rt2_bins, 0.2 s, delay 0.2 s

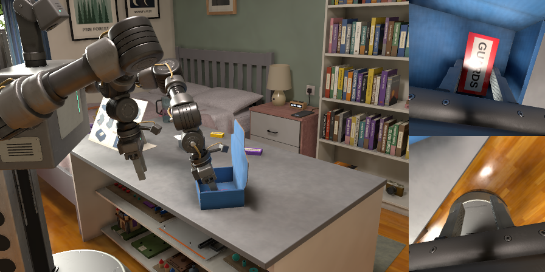R 362 -99 756, 18 7 -98, 7 -100 -6, 44. L 588 -25 638, 34 3 -94, 10 -99 0, 47. Base. Camera 564 -1148 1209, -1 95 -31, 100 0 -3

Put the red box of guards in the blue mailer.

0 128 128 128 128 128 128 152 128 128 128 128 128 128 153 128 128 128
